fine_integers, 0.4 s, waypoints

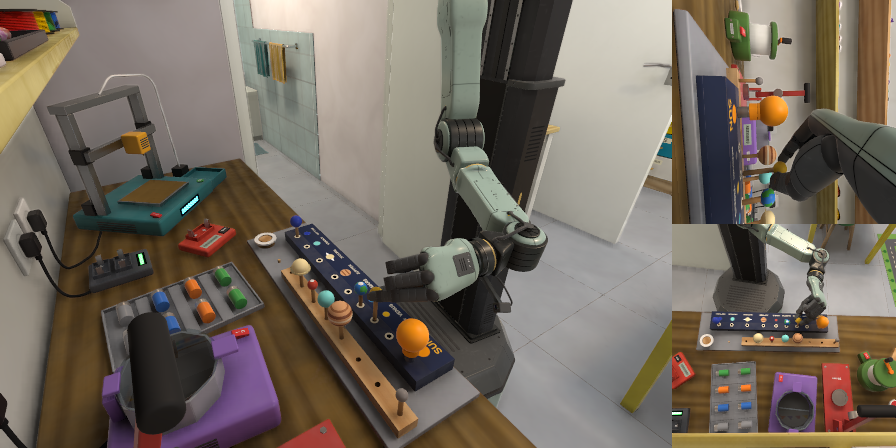R 471 386 103, 74 -53 -41, 67 56 49, 8, tips 20 35 149, 21 72 150, 8 53 82, -14 50 73. Camera 711 796 520, -32 -80 -51, -92 38 -2
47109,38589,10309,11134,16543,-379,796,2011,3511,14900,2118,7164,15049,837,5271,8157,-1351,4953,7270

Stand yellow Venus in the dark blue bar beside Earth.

47238,38661,9872,11050,16777,-693,0,1976,4173,14769,2190,6541,14905,828,5256,8216,-1351,4954,7261
